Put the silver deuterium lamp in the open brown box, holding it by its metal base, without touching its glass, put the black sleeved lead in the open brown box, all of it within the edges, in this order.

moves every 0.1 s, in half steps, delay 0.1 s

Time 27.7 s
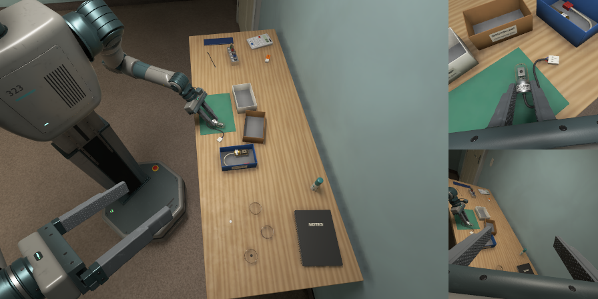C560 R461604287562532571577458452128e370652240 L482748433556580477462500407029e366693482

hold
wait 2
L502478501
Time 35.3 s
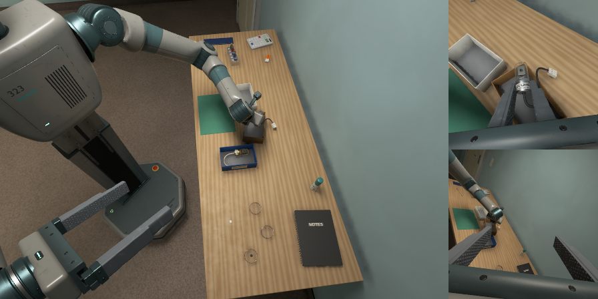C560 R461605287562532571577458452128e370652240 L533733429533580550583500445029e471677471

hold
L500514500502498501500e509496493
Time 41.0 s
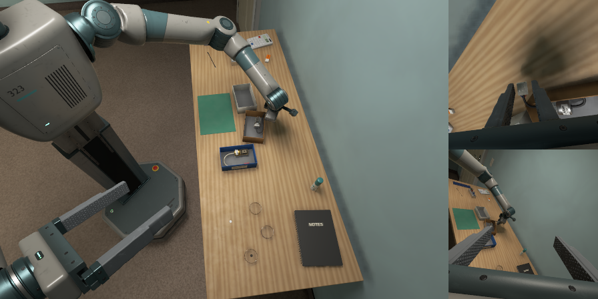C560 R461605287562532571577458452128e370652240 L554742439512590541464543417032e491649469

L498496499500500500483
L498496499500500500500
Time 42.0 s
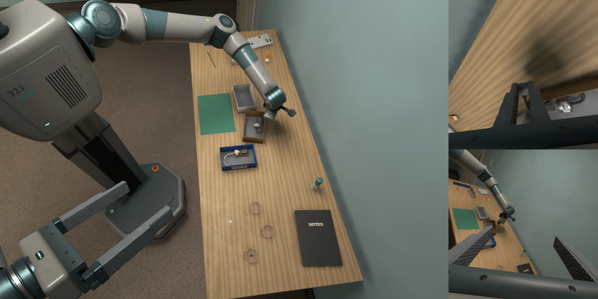C560 R461605287562532571577458452128e370652240 L555740437517591538455542421019e490648471

L495486468492570505500
L495490466494574506500
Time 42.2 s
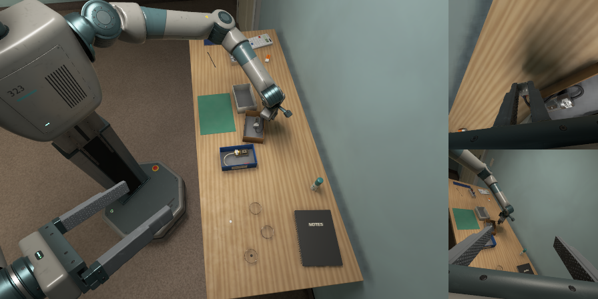C560 R461604287562532571577458452128e370652240 L555739435522592533441540430019e489645474

L493492468494574506500
L493494468495574509500
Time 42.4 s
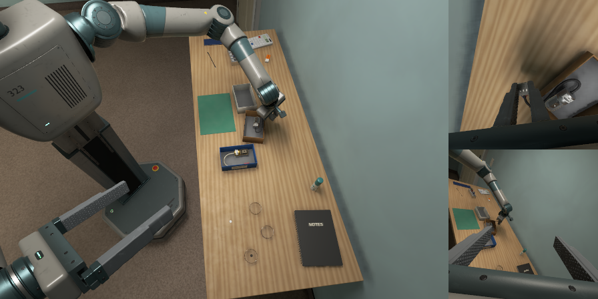C560 R461604287562532571577458452128e370652240 L555738432527593526426537443019e488643478

L490496469495574509500
L489496471495576509500
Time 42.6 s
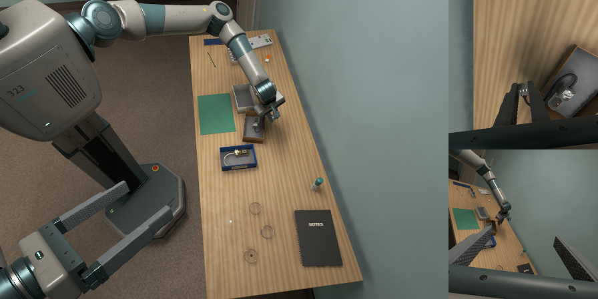C560 R461604287562532571577458452128e370652240 L554738430530594518415535460019e487641481

L487496472497576509500
L486496474497576509500
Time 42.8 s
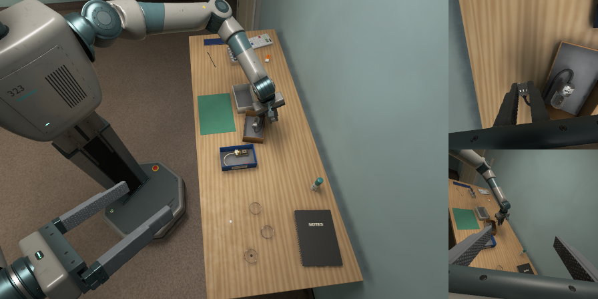C560 R461605287562532571577458452128e370652240 L553738427530595510407532480019e486639483

L484498473498574510500
L484498475501574509500
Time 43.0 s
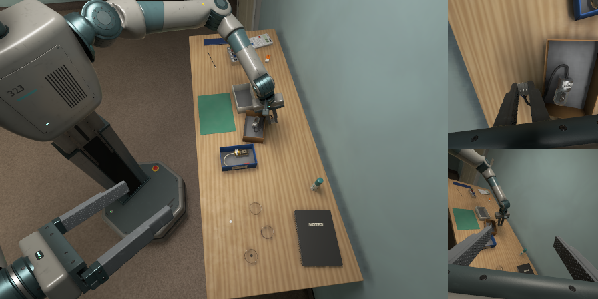C560 R461604287562532571577458452128e370652240 L553738425529596503404529501019e485637485

L481498476501576509500
L480496480503576510500
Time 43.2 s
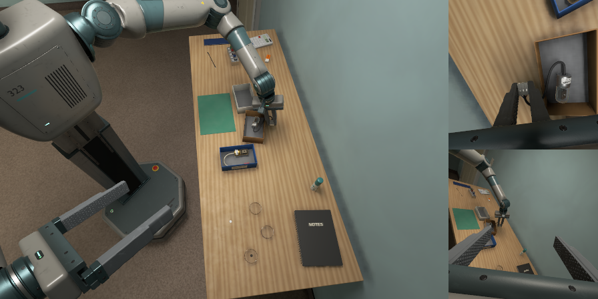C560 R461604287562532571577458452128e370652240 L551738423526596497406526522019e485637485

L479496482503576510500
L477496481505574508500
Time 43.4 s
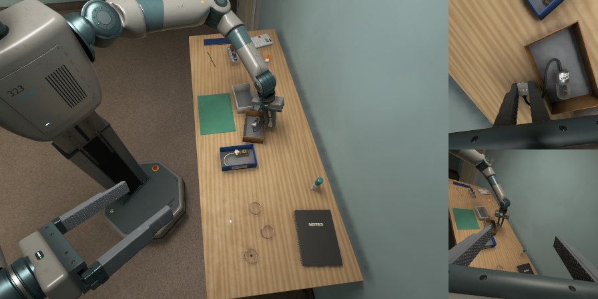C560 R461605287562532571577458452128e370652240 L550738421522597492413523543019e485636486

L475496482506574506500
L475498482506576506500e512500483
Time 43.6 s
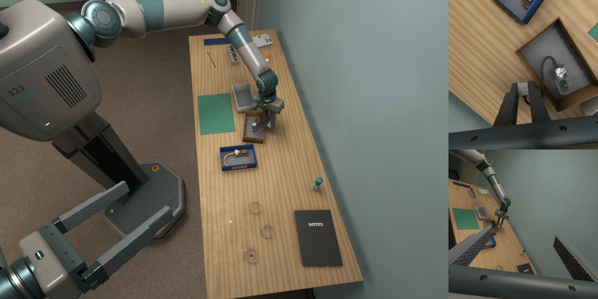C560 R461604287562532571577458452128e370652240 L548738419517598489424521561019e485636485

L473498486508576507500
L472498488508576507500
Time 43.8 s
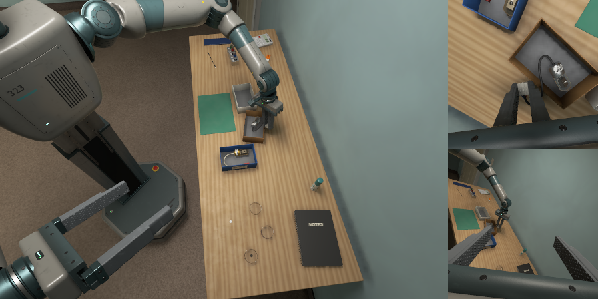C560 R461605287562532571577458452128e370652240 L546738418513598487439518577019e486636485

L471496487509576505500
L468496488509576503500
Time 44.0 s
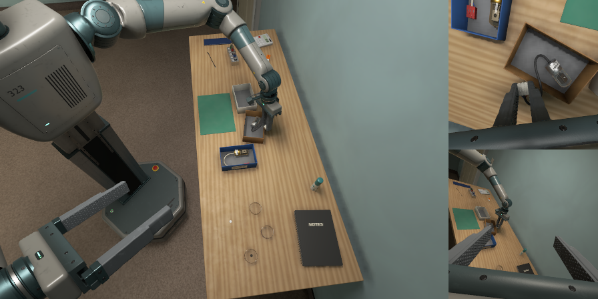C560 R461605287562532571577458452128e370652240 L544738417508599487457515589019e487635483

L468496488510574502500
L467498492510574502500
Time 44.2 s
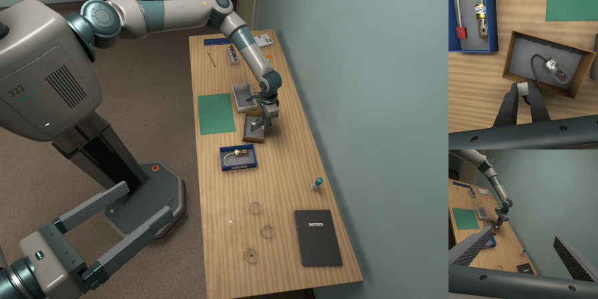C560 R461605287562532571577458452128e370652240 L542738416504599488478512597019e488636482

L466498494511574500500
L463498495511576500500
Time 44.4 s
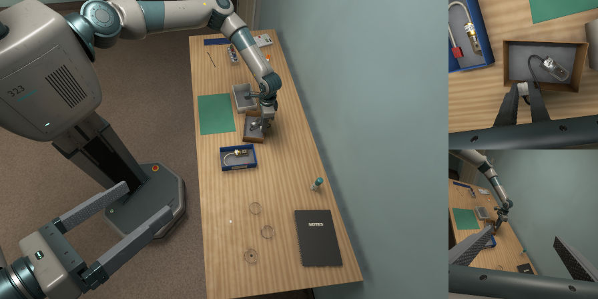C560 R461604287562532571577458452128e370652240 L539738415501600491500509600019e488636481

L461498496510576497500
L461498496510574497500
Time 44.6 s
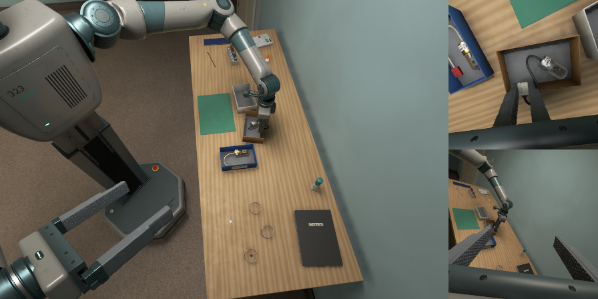C560 R461605287562532571577458452128e370652240 L536738414500600494522506597019e488636481

L463500497510570497500
L472512496507554498500
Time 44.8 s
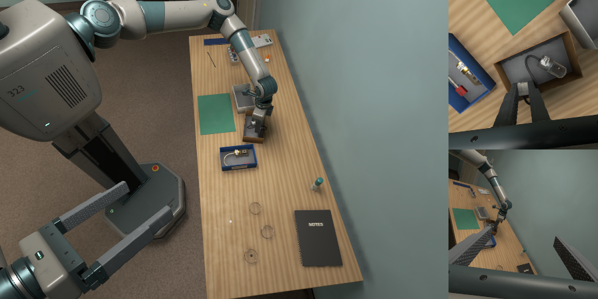C560 R461605287562532571577458452128e370652240 L533738414499600497543503590019e488636481

L479530499504538499500
L487546500
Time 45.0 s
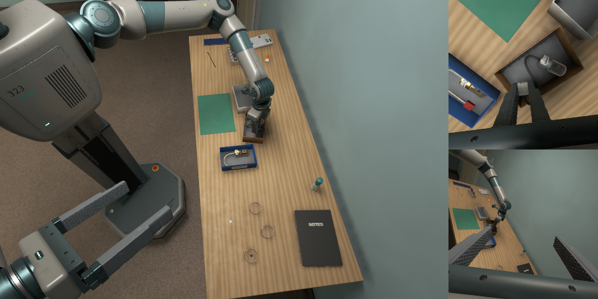C560 R461604287562532571577458452128e370652240 L531739414500600499559501581019e489636480

L494554500
L496550499501502498500
